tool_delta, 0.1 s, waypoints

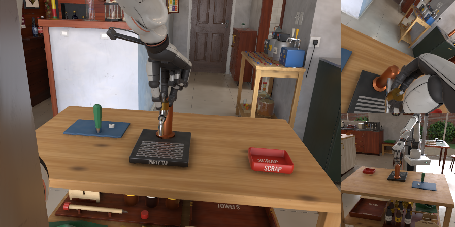R -17 267 838, 1 100 -1, 44 1 90, 25, tips 21 43 176, 33 89 177, 8 90 178, -15 61 79, -31 60 72. Camera 443, 1 34 94, 100 -3 0

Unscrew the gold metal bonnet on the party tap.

R498500499500501464486t502527491i498488496m500486495r500500500l501499501
